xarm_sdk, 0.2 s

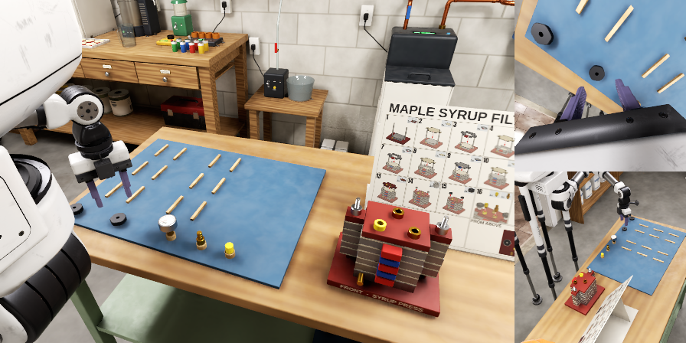R 559 228 93, 0 0 -100, 81 -59 0, 54. Base. Camera 130 -317 567, 76 32 -57, 37 -93 -3
arm.set_servo_cartesian([558.7, 227.9, 93.1, -179.9, -0.3, 53.7])
arm.set_gripper_position(416)
base.move(0.0, 0.0, 0.0)

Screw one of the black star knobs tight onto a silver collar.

arm.set_servo_cartesian([557.1, 237.8, 77.1, -179.7, -0.7, 53.7])
base.move(-0.1, 0.0, 0.0)
